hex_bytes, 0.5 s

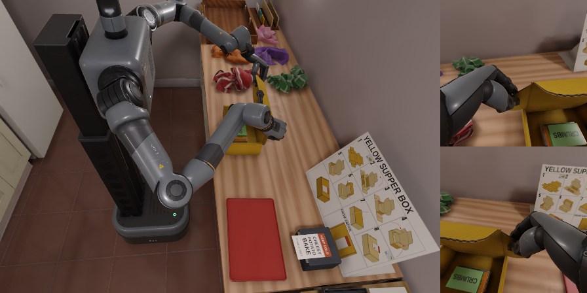R 239 731 682, -9 85 52, 98 18 -12, 0, tips 17 40 123, 24 55 124, 6 54 125, -13 53 121. L 222 731 969, -1 85 -53, -94 -18 -27, 0, tips 17 -39 123, 24 -52 124, 6 -53 123, -13 -52 121. Base. Camera 1743, 5 78 62, 100 -6 0

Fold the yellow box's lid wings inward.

7F974D8355AF914B1EFFF8008008008008008008008008008008008007F18B8841A5E914500FFF800800800800800800800800800800800800800800800
